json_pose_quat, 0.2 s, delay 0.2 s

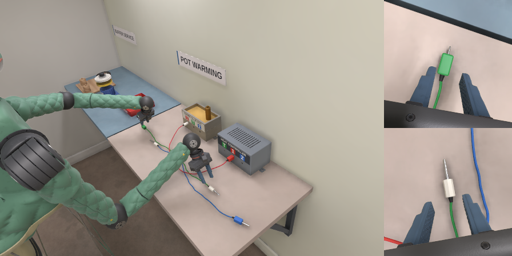R 677 -384 980, -4 -42 -90, -100 10 0, 43. L 819 292 979, 5 45 -89, 99 -10 0, 36. Camera 6 -1039 1967, 56 60 -58, 67 -73 -10
{"right": {"position": [0.677, -0.384, 0.980], "rotation": [0.163, 0.656, -0.722, 0.145], "gripper": 0.043}, "left": {"position": [0.819, 0.292, 0.979], "rotation": [0.155, -0.723, -0.651, -0.172], "gripper": 0.036}}

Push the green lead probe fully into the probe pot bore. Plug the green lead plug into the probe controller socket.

{"right": {"position": [0.672, -0.406, 0.943], "rotation": [0.162, 0.644, -0.734, 0.142], "gripper": 0.033}, "left": {"position": [0.816, 0.308, 0.943], "rotation": [0.150, -0.741, -0.631, -0.175]}}
